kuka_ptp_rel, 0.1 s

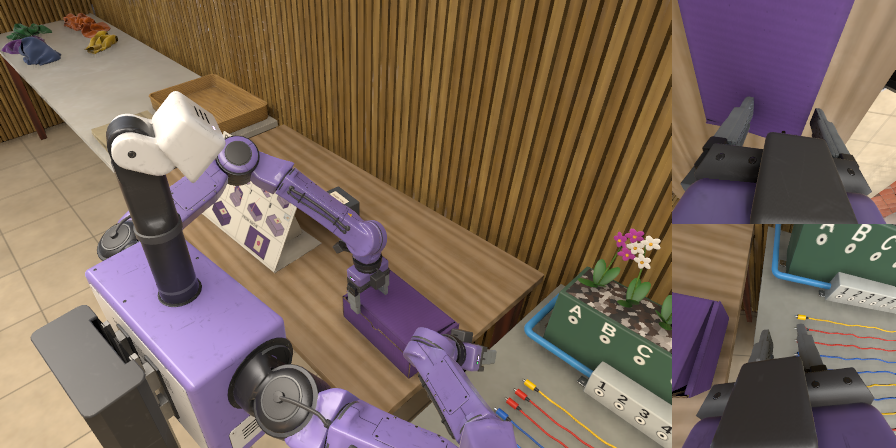R joints 116 78 40 133 -141 -71 87, 508 -324 150, 76 -17 -63, 8 -93 36, 36. L joints 109 5 54 86 -51 -68 -9, 498 -15 105, 6 -1 -100, -99 13 -6, 83. Torso joints 759. Base. Camera -153 -573 1043, 54 56 -63, 70 -72 -3

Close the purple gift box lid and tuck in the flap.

R: PTP_REL {A1 1.80, A2 -1.05, A3 0.01, A4 -2.48, A5 6.63, A6 2.10, A7 -8.69}
L: PTP_REL {A1 -0.53, A2 -0.08, A3 -0.16, A4 -0.35, A5 -0.10, A6 0.36, A7 -0.36}
L: GRIP(82.3)
